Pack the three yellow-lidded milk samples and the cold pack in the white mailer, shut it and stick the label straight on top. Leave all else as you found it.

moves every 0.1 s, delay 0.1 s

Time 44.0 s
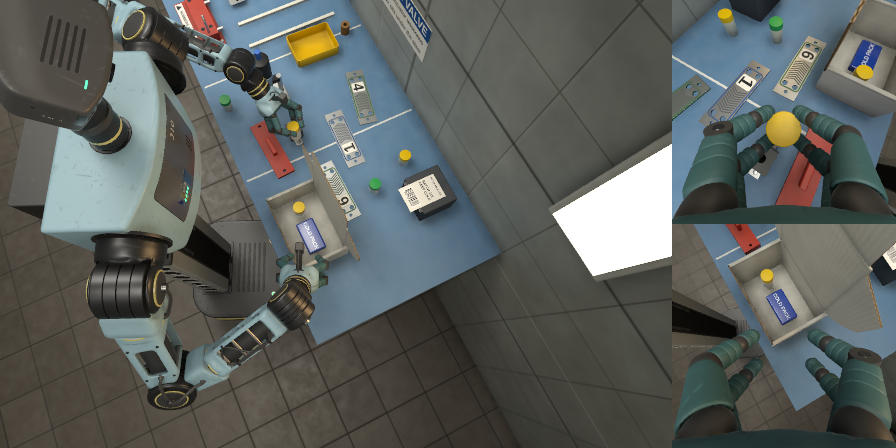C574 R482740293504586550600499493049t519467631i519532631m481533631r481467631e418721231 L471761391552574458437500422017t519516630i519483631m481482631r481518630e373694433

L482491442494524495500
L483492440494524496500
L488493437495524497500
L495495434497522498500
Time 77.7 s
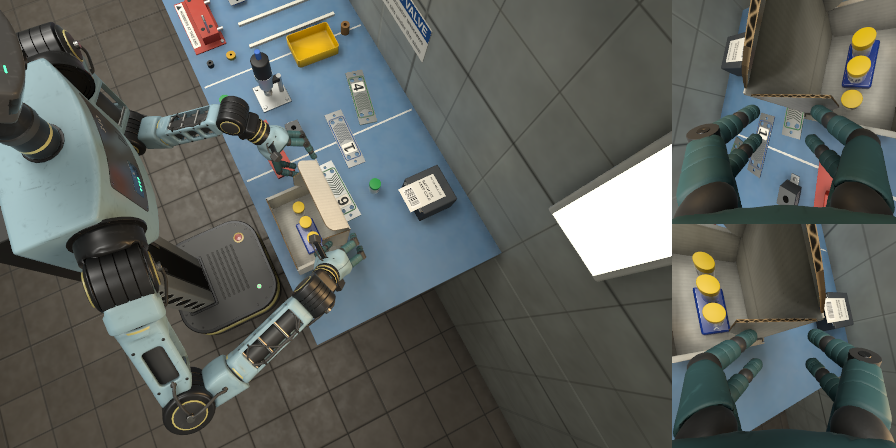C574 R507748306526573564584450523052t518465631i519533631m481533631r481467631e434707224 L481748363565573478427550452052t519535631i519467631m481467631r481533631e374733381

R502495514500474500500 L511495495499526500500t500499500
R501495513500475500500t500503500i500496500m500496500r500504500 L510495494500526500500i500502500m500502500r500499500
R499495513500475500500t500503500i500494500m500494500r500506500 L509496494500525500500t500496499i500506499m500506499r500494499
R498496511500476500500t500503500 L507496494500524500500
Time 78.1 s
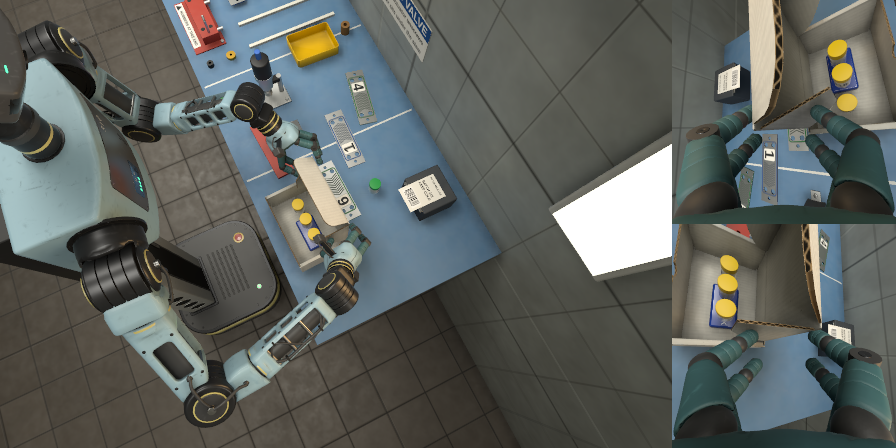C574 R508747311507573568574451546049t518466631i519532631m481532631r481468631e443707229 L485747361555573460417549475052t519535631i519467631m481467631r481533631e383731388

R497497508500482500500t500503500i500498500m500498500r500502500 L504497495500517499500t500498500i500499500m500499500r500501500
R497498505t500503500i500497500m500498500r500502500
Ri500498500m500499500 Li500496501
L498499500499501500500
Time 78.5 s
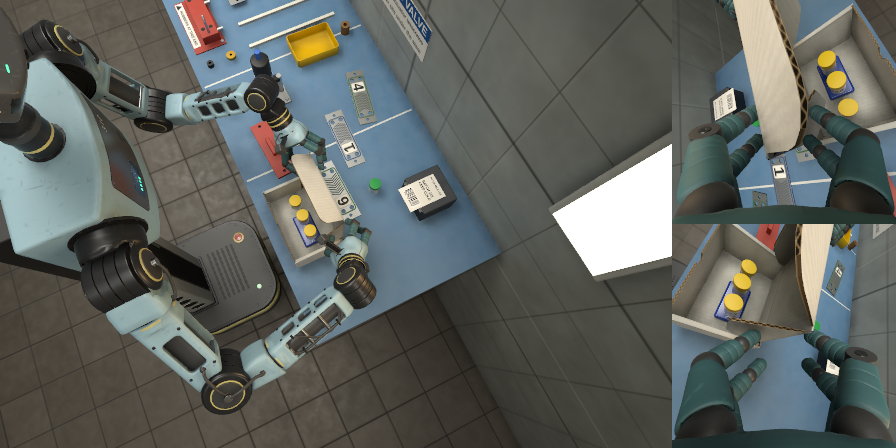C574 R507746313494573568564451559044t518469631i519529631m481528631r481472631e447707232 L487746359547573451414550491049t519534631i519469631m481469631r481531631e387729391

hold
Ri500499500 Lt500498500m500499500
Rt500501500r500499500 L499500501500500500500
R498499503i500500499m500501500
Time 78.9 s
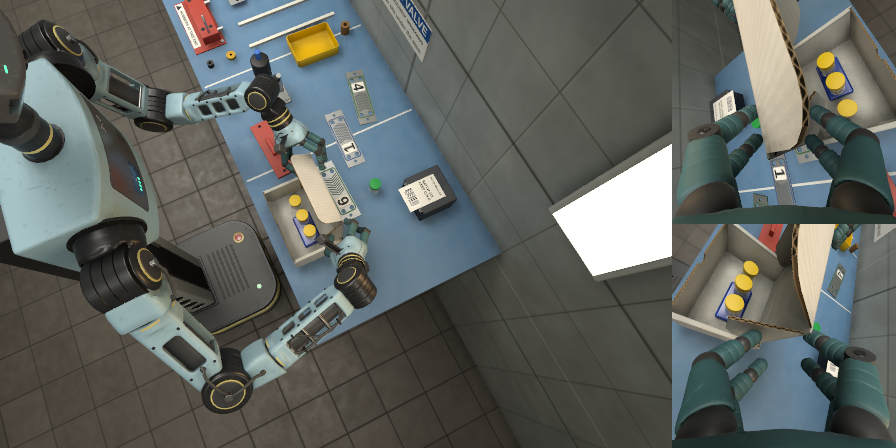C574 R507746313493573568564451559042t518469631i519528631m481527631r481473631e447707232 L486746359547573450414550491051t519534631i519467631m481467631r481532631e387729391

R496499506t500499500i500502500m500503500r500497500 Lt500498500
R494499509t500497500i500505500m500506500r500495500
R494500511i500506500m500506500r500494500
R493500511t501496500m500505500 L499499500
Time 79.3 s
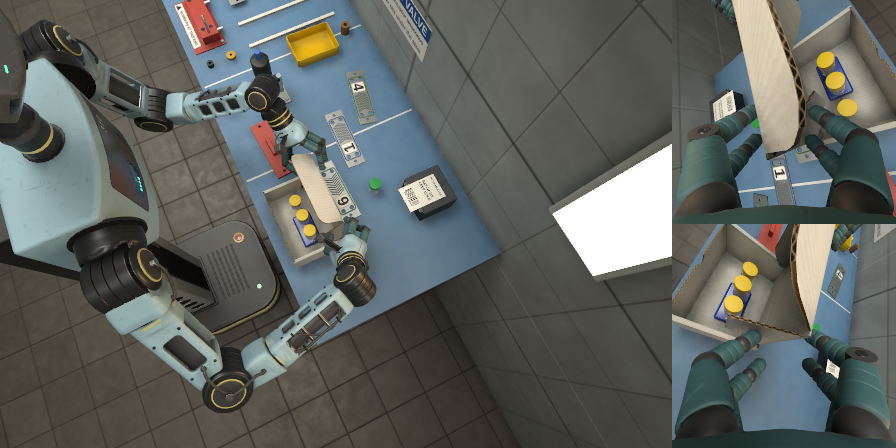C574 R507746315493573568564451559046t518468631i519530631m481531631r481470631e448708233 L486746359547573450414550491050t519533631i519467631m481467631r481533631e387729391

R493500511i500503500r500497500
R494499510t501497500
hold
R497499504
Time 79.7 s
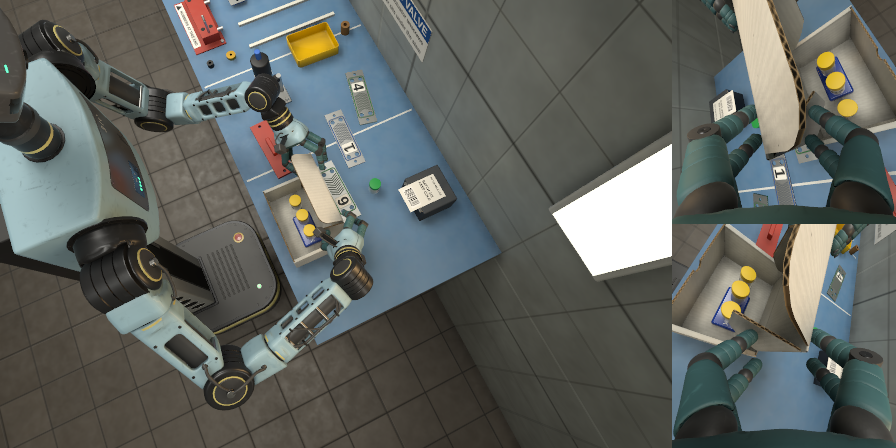C574 R505746318493573568564451559053t519464631i519534631m481534631r481466631e448709234 L486746359547573451414550491050t518533631i519467631m481467631r481533631e387729391

hold
Rt500501500
hold
R498499500500500499500i500498500m500498500r500502500 L498500501
R495500499500501498500t500503500i500494500m500494500r500506500 L493500503501500499500
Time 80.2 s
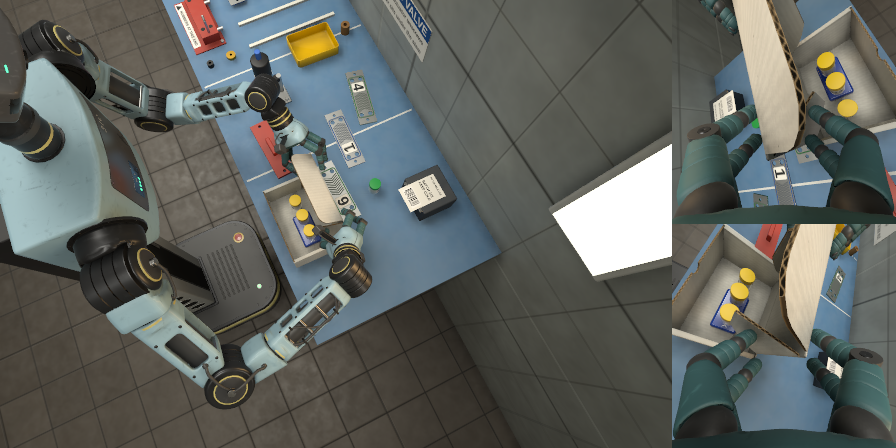C574 R505746318493573568564451559053t519464631i519534631m481534631r481466631e448709234 L486746359547573450414550491050t518533631i519467631m481467631r481533631e387729391

R490500496501501496500t500503500 L488501504501500497500
R484502494503501493500t500504500i500495500m500495500r500505500 L482502502503500492500
R480504492506500489500t500501500i500503500m500503500r500497500 L479505499505501488500
R477508491508500485500 L476508495507501484500t500499499
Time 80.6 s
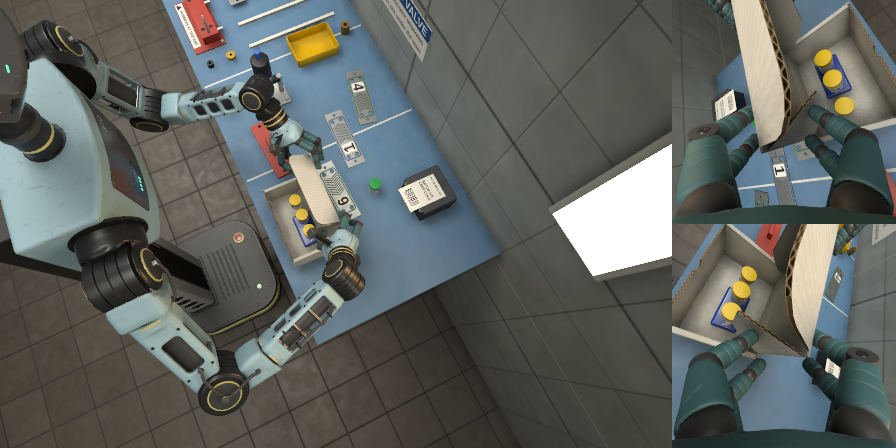C574 R502747317499571570561445557048t518467631i519531631m481529631r481471631e443708229 L482746360552571452417555493050t519533631i519467631m481467631r481533631e381731392

R476511491509500482500i500503500 L476511492509500482500
R477514491508500482500i500502500 L477514491508500482500
R479516491507500483500 L478516492508500484500
R484517491505500487500 L480518497506500488500
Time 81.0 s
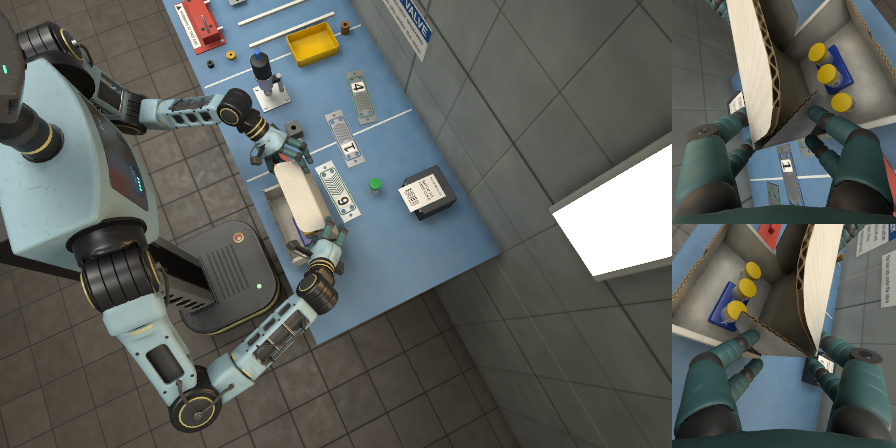C574 R495750314512564576548429552052t518467631i519535631m481533631r481467631e429708224 L475750358565564458429571499051t519532630i519465631m481467631r481533631e366733391

R488518491504501491500i500499500 L481518503504500491500t500501501i500503499
R491518491502501494500i500498500 L482518508502500494500i500504499
R492519491502501496500 L483519511502500496500i500505499
R493520491501500497500 L485521510501500497500
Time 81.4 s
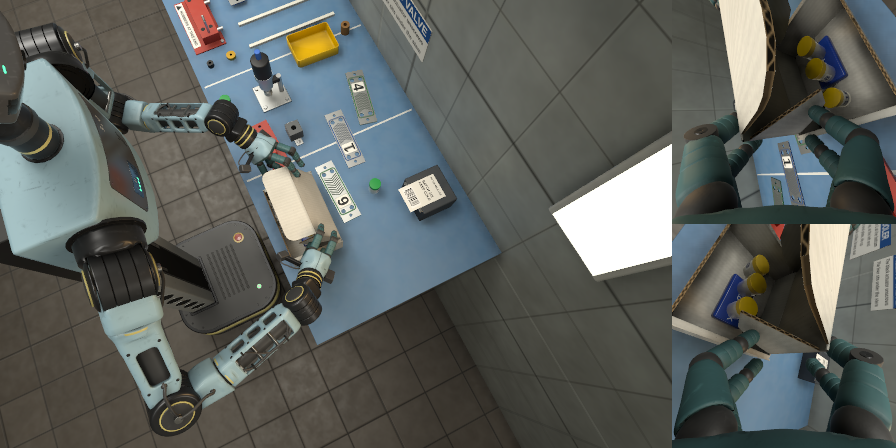C574 R492756310518560578542424549052t518467631i519535631m481533631r481467631e421709223 L470756359570560460435576501053t519533631i519464631m481467631r481533631e356732392

R494521491t501500500i500497500 L487522508501500497500i500506499
R496516493500500499500 L490516504501500498500i500506500
R497509496500500499500 L494509502
hold
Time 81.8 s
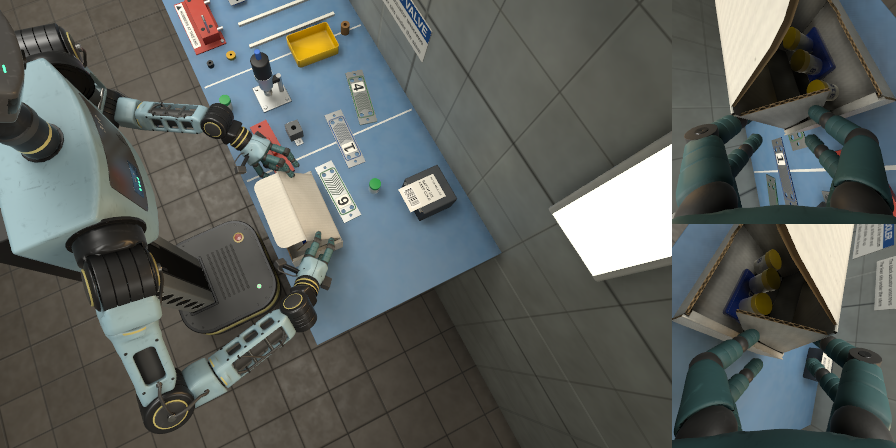C574 R491762308519559579541422548050t519467631i519534631m481533631r481467631e418711224 L467761361571558461437578502051t519533631i519466631m481467631r481533631e352731394

Li500505500
hold
R499499501t499500500i500498500
R498504501 L499502501
R497512500500502500500 L499507503500501500500
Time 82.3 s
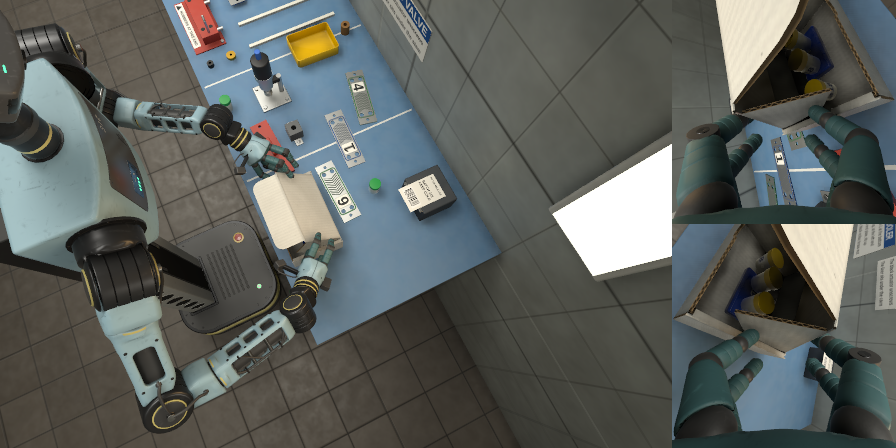C574 R490762308519559579540422548050t519467631i519533631m481533631r481467631e418711224 L467762361571559461437578502050t519533631i519467631m481467631r481533631e352731394

R497517499 L499511504500502500500i500505499
R498516499500502500500 L500513505
R498511500 L503505509500502500500t500503500i500499500m500496500r500504500
L508490517i500497500
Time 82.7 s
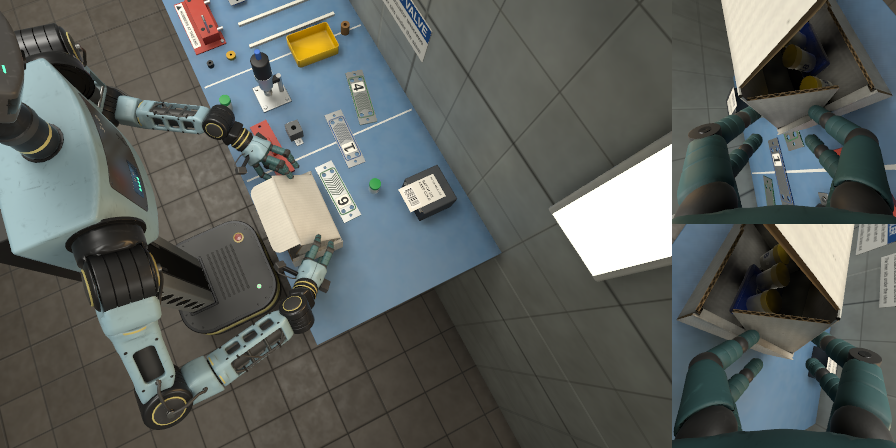C574 R490767307520558579541422547050t518468631i519535631m481533631r481467631e417713225 L467765362570559460437578503048t519534631i519469631m481467631r481533631e353731396

L513471517498501501500t500502500i500497500m500498500r500503500
Rt501498501i500495499 L516455509495500504500i500496500r500501500
Ri500494499 L515444493492499508500t500499500i500498500m500502500r500499500
Rt501497501i500493499 L511440476489499511500
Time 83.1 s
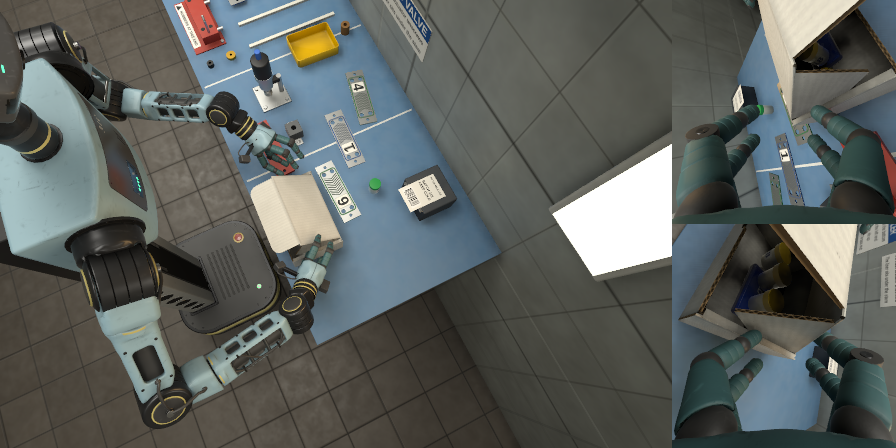C574 R490767307520558579542422547050t519470631i519536631m481533631r481467631e417713225 L472754365568559457434575501053t519535631i519466631m481464631r481536631e359731400

Rt500496501 L504444462487499513500t500498500i500503500m500503500r500497500
R499502501i500493499 L498452450486498514500t500496500i500506500m500505500r500494500e534506472
Rt500495500i500492499 L492467441487497514500t500498500i500503500m500503500r500497500e525506464
Rt500494500 L487484435489496512500i500499500m500499500r500500501
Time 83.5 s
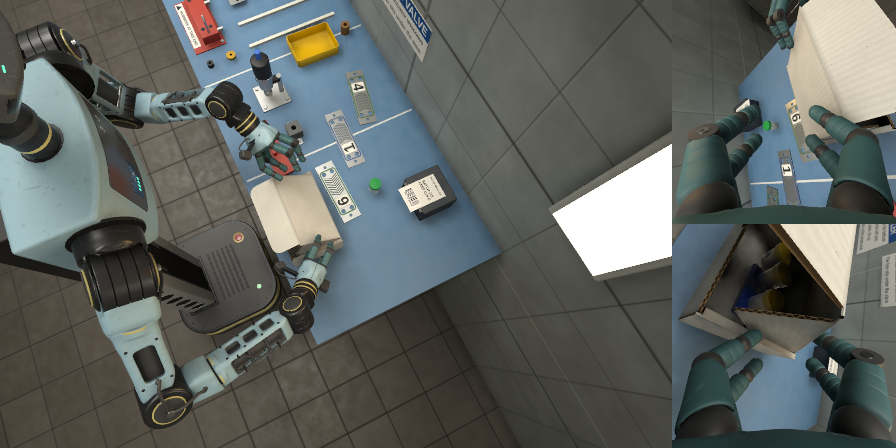C574 R490767307520558579542422547049t519470631i519535631m481533631r481467631e417713225 L472738351560563450424564489047t519532631i519470631m481468631r481532631e370733392

Rt500494501i500492500 L483500433490495510500t500501500m500499500r500501500
Rt500493501i500491500 L480511432492495508500r500501500
L480515437493495507500
Rt500493501 L482515447494496506500
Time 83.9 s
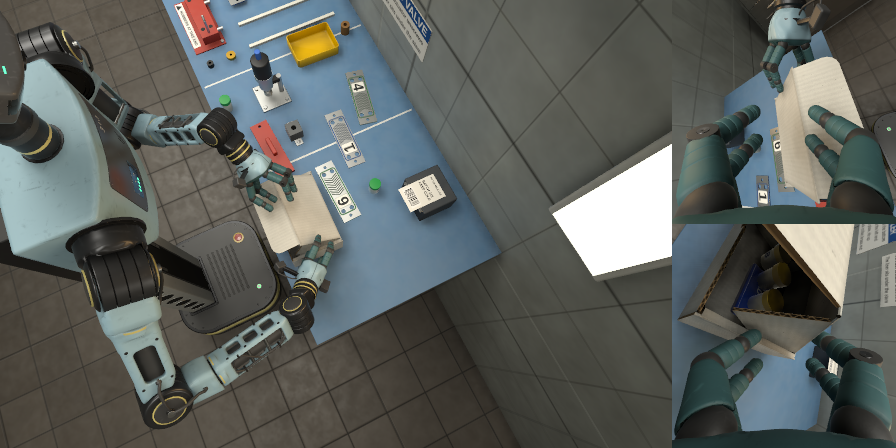C574 R490767307520558579542422547049t519469631i519534631m481533631r481467631e417713225 L466740329556564447418554479049t519533631i519467631m481467631r481533631e368734379

L487511462496497504500
Rt500492501 L492506479
Ri500492499
L498500498499500500500
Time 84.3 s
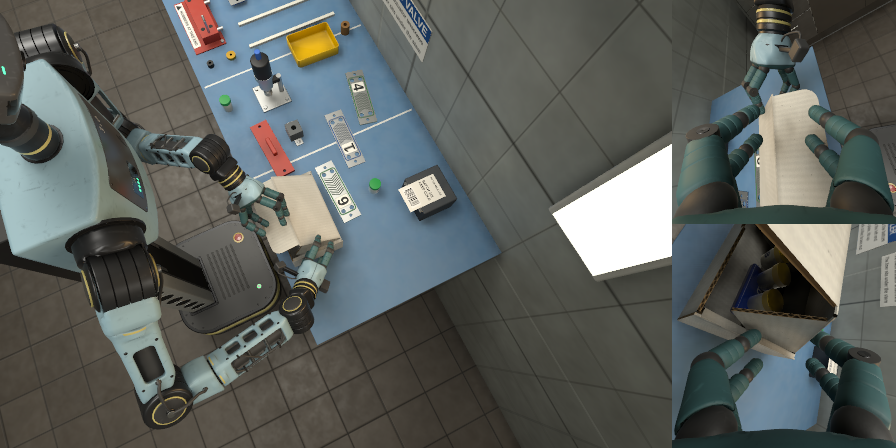C574 R490767307520558579542422547048t519469631i519533631m481533631r481467631e417713225 L463742319555564447417550475050t519533631i519467631m481467631r481533631e365733374

Rt500491500
hold
L500501501
Rt500491501i500493499 L501508502
L503517503
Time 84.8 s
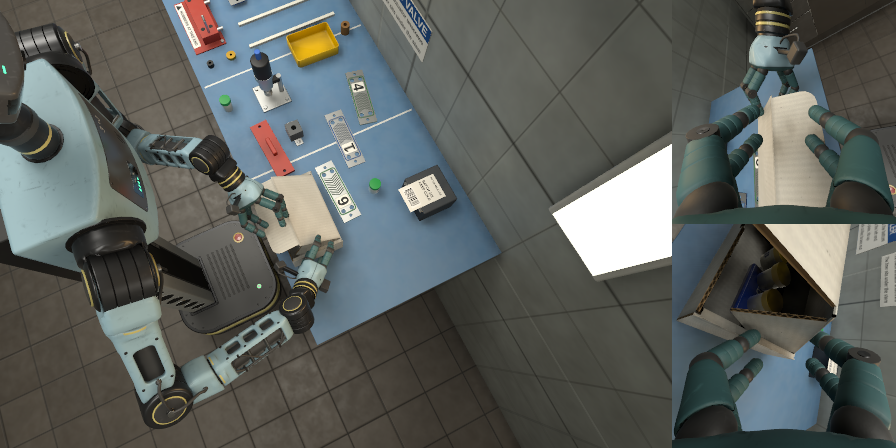C574 R490767308520558579542422547048t519468631i519532631m481533631r481467631e417713225 L463743319555564446417550475050t519533631i519467631m481467631r481533631e365733374

Rt500490501 L506523505
L508525506
Ri500494499 L512523507
Ri500495499 L515522508
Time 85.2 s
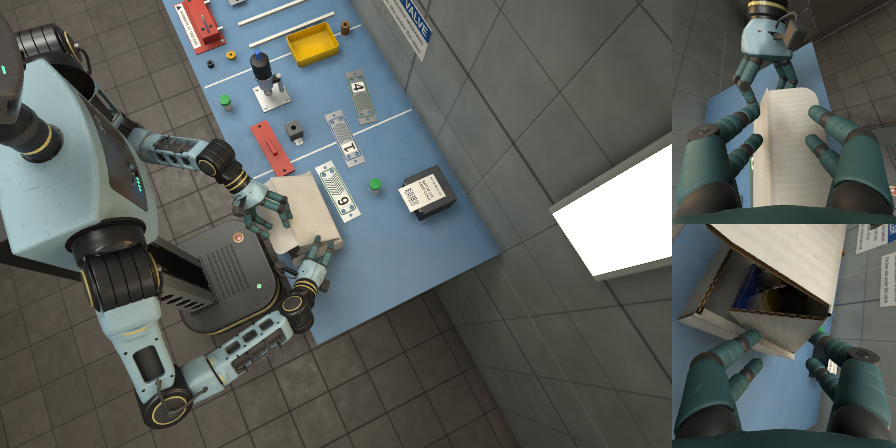C574 R490767308520558579542422547046t519468631i519531631m481533631r481467631e417713225 L465750321555564446417550475050t519533631i519467631m481467631r481533631e365734375

Rt500489501 L518519509
Ri500497500 L519516509
L517513509
Rt500488501i500499500 L514510508r500498500
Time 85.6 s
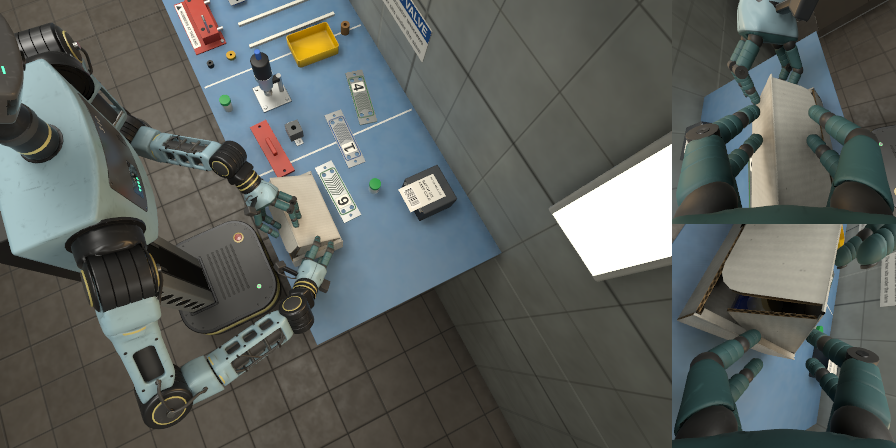C574 R490767307521558579542422547045t519468631i519530631m481533631r481467631e417713225 L471756323555564446417550475050t519533631i519467631m481467631r481535631e369733377

L509512505r500497500
Ri500501500 L505514503
Ri500503500 L502517502r500496500
Rt500487500 L498517500
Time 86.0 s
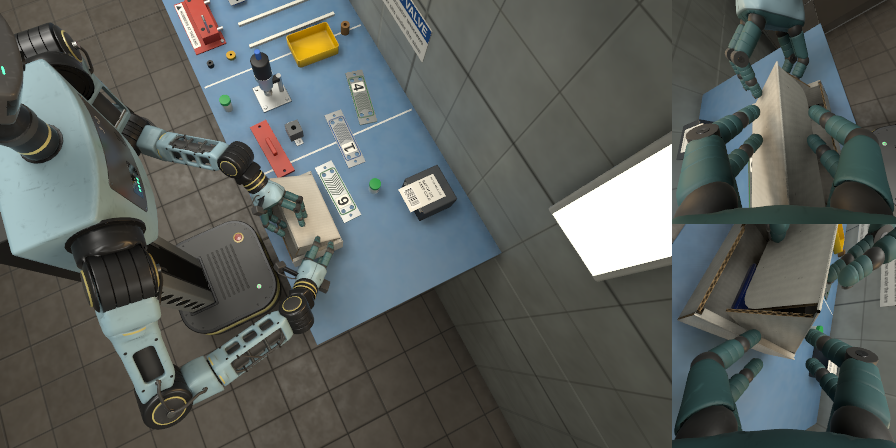C574 R490767307520558579542422547045t518468631i519530631m481533631r481467631e417713225 L473760324555564446417550475050t519533631i519467631m481467631r481535631e371733377

Ri500503500 L492514498
Rt500486500 L487510495500500501500r500496501
R499498499 L487507495497500506500r500495501
R500491497t500486501 L488506497495500512500r500495500
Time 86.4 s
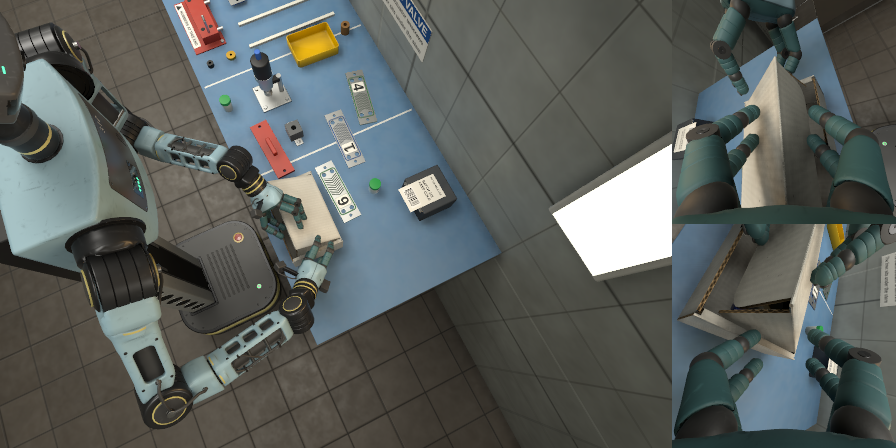C574 R490767307520558579542422547049t518468631i519532631m481533631r481467631e417713225 L470764323554565446417549474050t519533631i519467631m481461631r481535632e368734377

R501481494 L486505498494500514500m500508500
R503474492 L482505498494500513500m500510499r500494499
R502477493t500500499 L480508497495500512500m500513499
R500485497t500509499 L482513496495500511500m500514499
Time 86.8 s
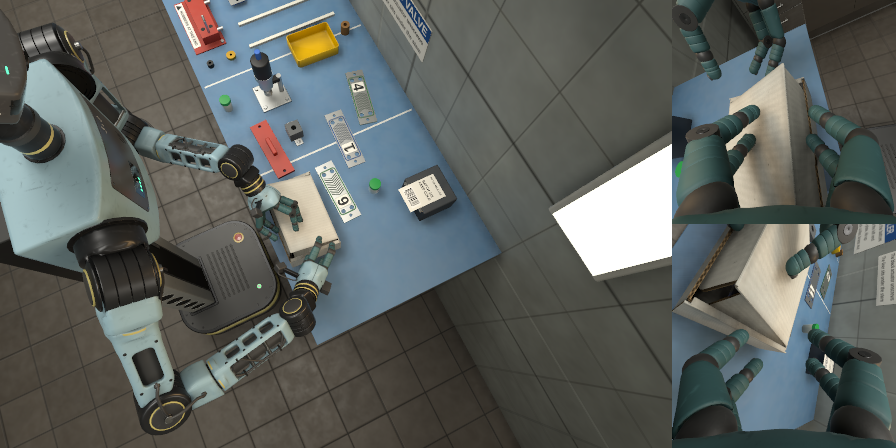C574 R491760305520559578542422547061t519456632i519533631m481533631r481467631e417710222 L466766322545568442411535472050t519533631i519467631m481460631r481533632e368734377

Rt500511499 L487517497496500510500m500514499
Rt500508500 L491517498496500508500m500514499
L495514499m500513499
Lm500512498r500501500
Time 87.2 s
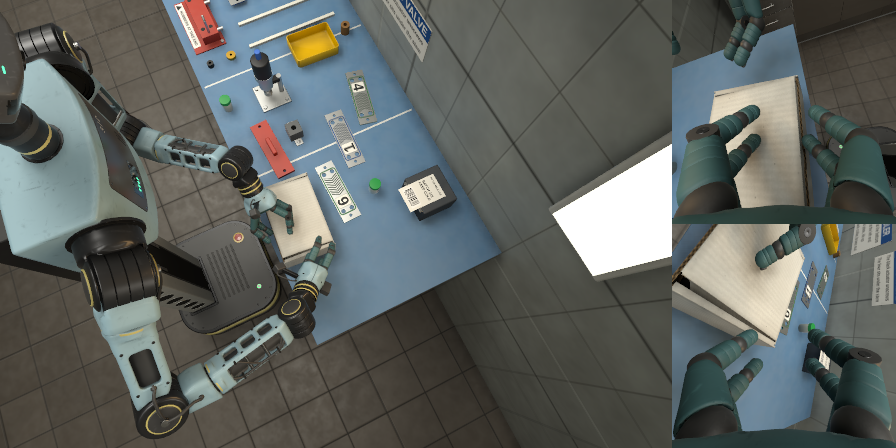C574 R491759305520559578542422547050t519466631i519533631m481533631r481467631e417709222 L462770321538570440408525471050t519533631i519467631m481467631r481530631e368734376

hold
Lr500501500
Lm500505500r500501500
L498501500m500503500r500502500
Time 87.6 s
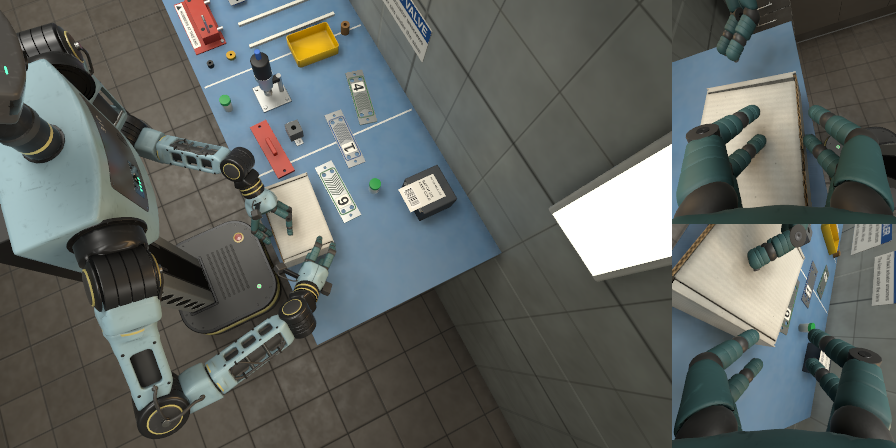C574 R491759305520559578542422547050t519467631i519533631m481533631r481467631e417709222 L462771321538570439408524470050t519533631i519467631m481472630r481530631e368734376

Lm500502500
Lm500501500r500502500
R509501507500504499500t500502500i500497500m500497500r500503500 L499493502
R526504520499511497500t500504500i500495500m500495500r500506500 L498477505m500500501
R543505533498518495500t500501500i500499500m500499500r500501500e520524526 L500467517500499503500t500498500i500503500m500503500r500497500
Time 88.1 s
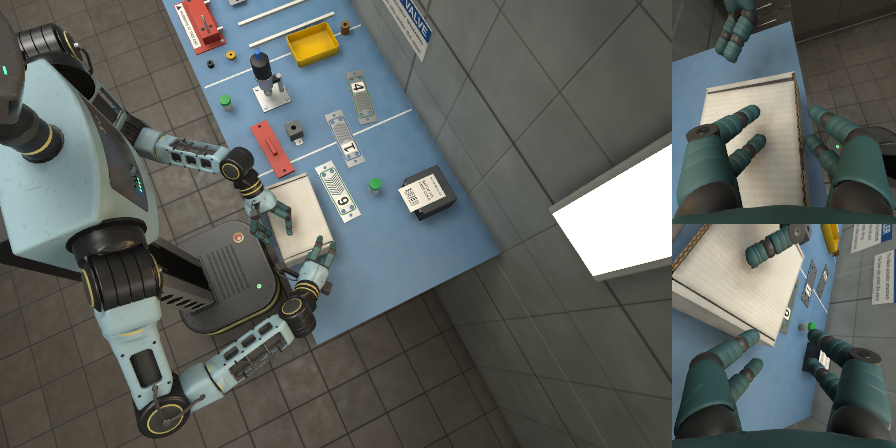C574 R494760306524559577543422546046t519468631i519531631m481531631r481469631e418710223 L462769321538570439408524470050t519533631i519467631m481472631r481532631e368734376

R552506541497521493500t500504499i500495499m500495499r500505499e522533540 L502467534500498508500t500496500i500505500m500504500r500494500
R556505544497523492500t500505500i500496500m500496500r500504500e519539553 L506475551500496513500t500495500m500502500r500496500
R557505545497524492500m500496500e516541565 L508483561500495516500t500495500i500505500r500495500
R558504545496524493500t500504501i500496501m500496501r500504501e514539575 L510487566501494517500t500495500i500504500m500504500r500495500
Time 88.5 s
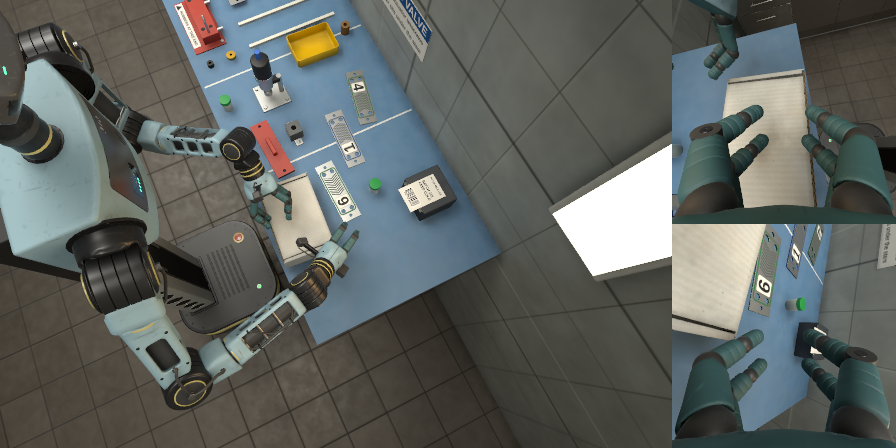C574 R512762319545558567547420538037t519473631i519527631m481527631r481474631e425722238 L464760334532574441407514467040t519528631i519472631m481474631r481528631e372733381

R558504545495524493500t500501500i500500501m500500501r500501500 L511489567502493517500t500495500i500504500
R557504545495524494500t500504499i500495499m500495499r500505499 L511490567503493517500t500495500i500504500m500504500r500495500
R556505546494525494500t500505500i500495500m500495500r500504500 L511490567504492517500t500495499i500504500m500504500r500496500
R551504543494523495500t500505500i500495500m500495500r500504500 L511490568504492516500t500495499i500511500m500504500r500490500
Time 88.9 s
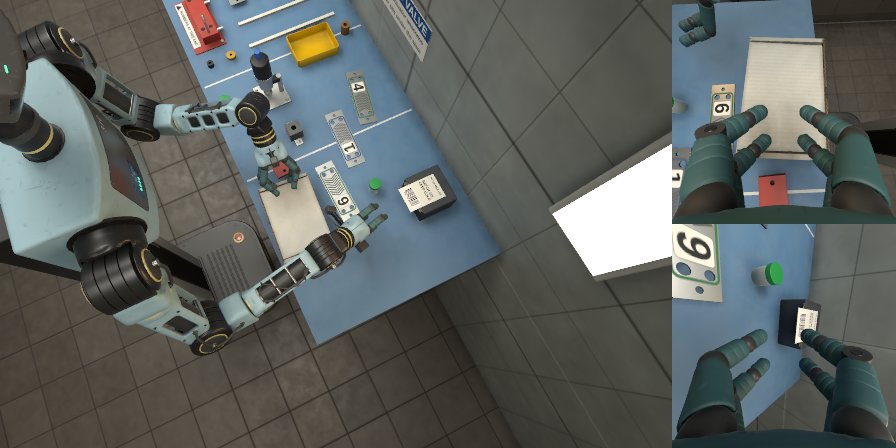C574 R532764332564558550550419529029t519477631i519523631m481523631r481477631e431731264 L468757356521581445408497461030t519522631i519476631m481479631r481522631e381731388

R543503538495519496500t500504500i500496500m500496500r500503500 L511490568505491516500t500495500m500504500r500496500
R530502528496514497500t500503499i500495499m500495499r500505499 L510490567506491515500t500489500i500511500m500510500r500490500
R516501517t500501500i500499500m500499500r500499500 L510490566507491514500t500497500i500503499m500505499r500496499
Rt500503499i500495499m500495499r500504499 L509490560506491512500t500497500i500503500m500503500r500496500
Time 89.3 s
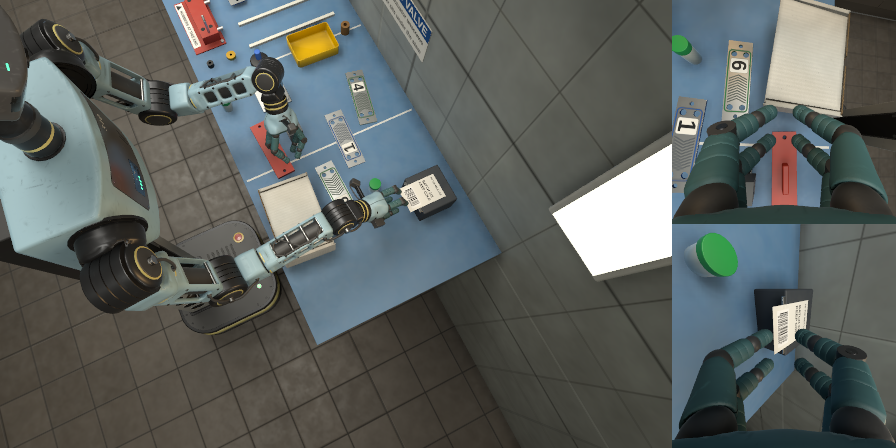C574 R545765342574557535552418524021t519481630i519518631m481519631r481481630e437729284 L472755378512587451414485451010t519514631i519487631m481486631r481514631e391727397

Rt500499500i500501500m500501500r500499500 L508491551506492510500t500496500i500504500m500504500r500496500
Rt500499501r500500501 L505494536504494507500m500503501
R499499499i500502501m500502501 L502496521503497504500t500496500i500504500m500504500r500496500
Lt500496500i500504500m500504500r500496500
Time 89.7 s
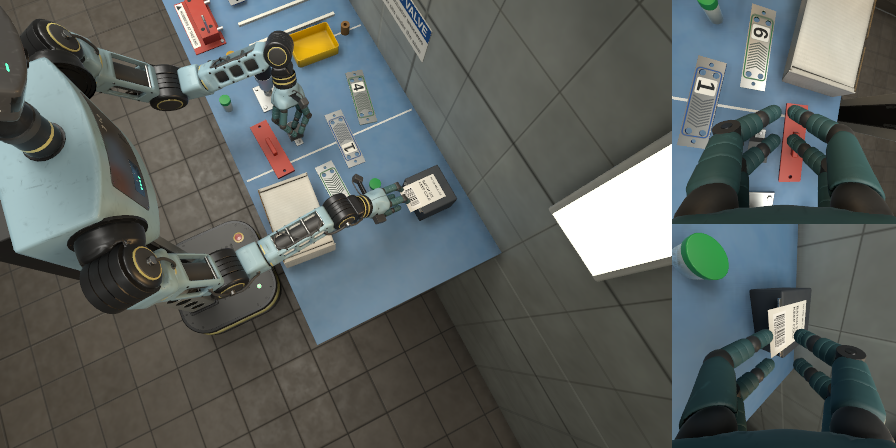C574 R545765343575557534552418524022t519481631i519519631m481519631r481481631e437729286 L474753392507590456420479444003t519510631i519491631m481489631r481510631e397722403

Lt500496500i500504500m500505500r500496500
R499499499 Lt500496500i500504500r500496500
Lt500496500m500504500r500496500
Lt500497498i500505498m500504498r500496498
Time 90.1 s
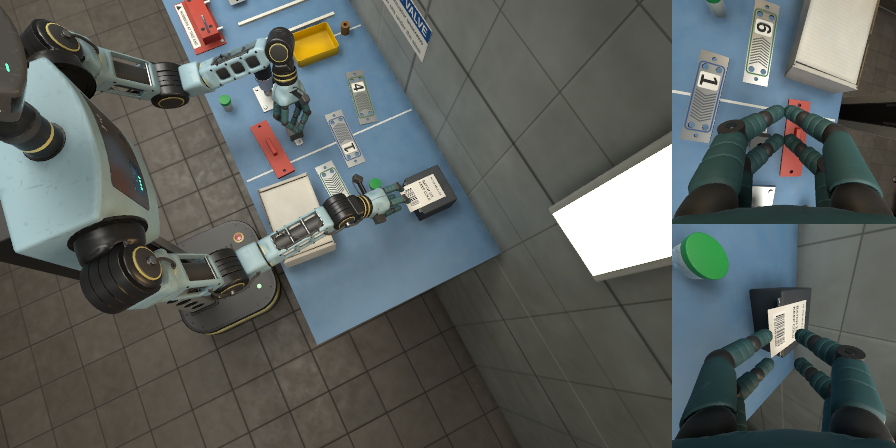C574 R545765342575557534552418524022t519481632i519519631m481520631r481481631e437729286 L474753393507590457420479444000t519506631i519493631m481493631r481506631e397722403

Lt500496499i500506498m500505498r500495498
L500500499t500496499m500506498r500494498
R499499499 L500500498t500496499i500506498m500505498r500495498
hold
Lt500496498i500507497r500495498
hold
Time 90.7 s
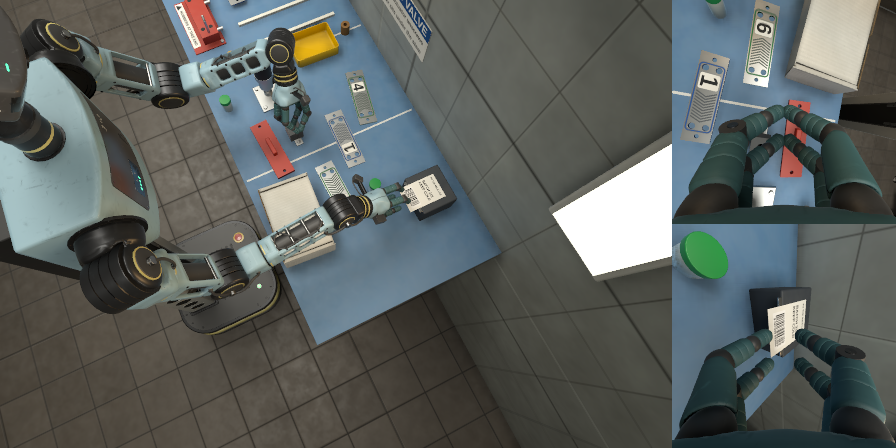C574 R545765342575557534552418524022t519481632i519519631m481520631r481481631e437729286 L474753392507590457420479444000t519506631i519494631m481494631r481506631e397722403

Lt500497498i500506497
hold
R500501500
R504510501 Li500505498
R508519503 Lt500497499
R511525505
R513524506 Lm500504498r500496498
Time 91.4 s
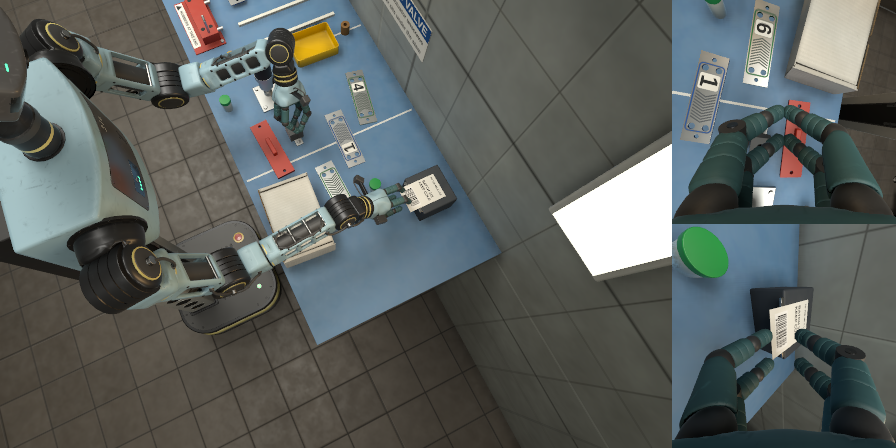C574 R547769343575557534552418524022t519481632i519519631m481520631r481481631e440727287 L474753392507590457420479444000t519506631i519494631m481494631r481506631e397722403

R514518507
R514511507
R510505505 Li500504498
R505501503 Lt500498499
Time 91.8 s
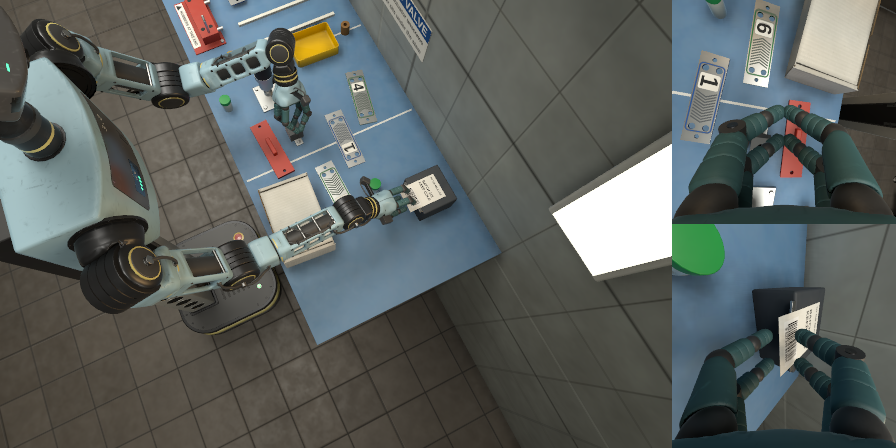C574 R552775345575557534552418524022t519481632i519519631m481520631r481481631e446724291 L474753392507590457420479444000t519506631i519494631m481493631r481506631e397722403

hold
Rt500506500i500494500m500494500r500506500
hold
Rt500506500i500494500m500494500r500506500
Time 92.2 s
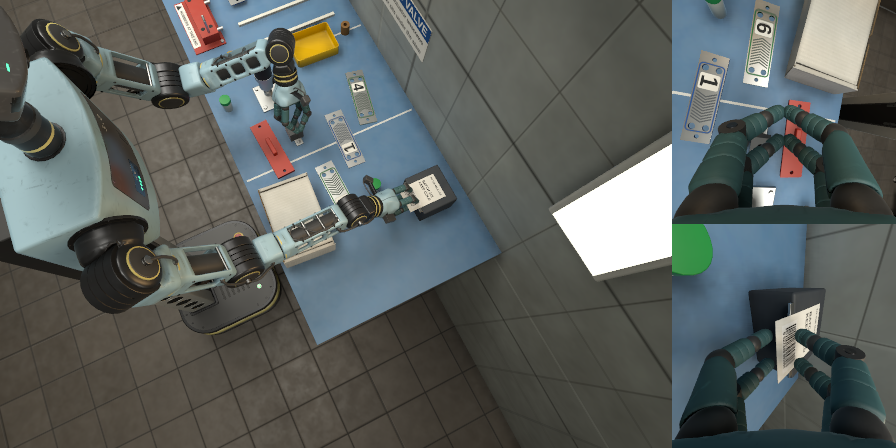C574 R553775346575557534552418524017t519483632i519517631m481517631r481483631e447723291 L474753392507590457420479444000t519507631i519494631m481493631r481506631e397722403

Rt500506500i500494500m500494500r500506500
Rt500506500i500494500m500494500r500506500
R499499499t500506500i500494500m500494500r500506500
Rt500506500i500494500m500494500r500506500
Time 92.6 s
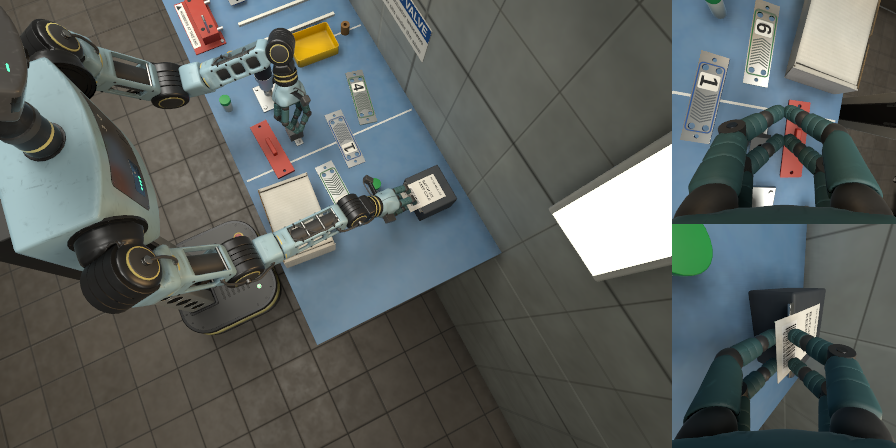C574 R553775346575557534552418524003t519491632i519510632m481510631r481490631e447723291 L474753392507590457420479444000t519507631i519494631m481493631r481506631e397722403

Rt500502499i500497499m500498499r500502499 Lm500503498r500497498
Rt500505497i500491496m500492496r500507496
Rt500509495i500485492m500486492r500513493
R499499499t500510495i500482491m500483491r500516492
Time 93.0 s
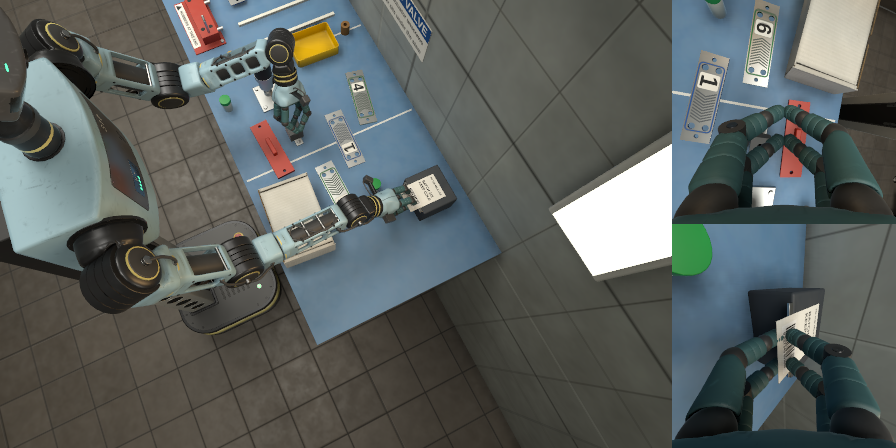C574 R553775346575557534552418524000t519493631i519509632m481509631r481492631e447723291 L474753392507590457420479444000t519507631i519494631m481493630r481506630e397722403

R499494499i500483491
R499487499 Li500503498
R498477499r500513493
R497469498r500512494
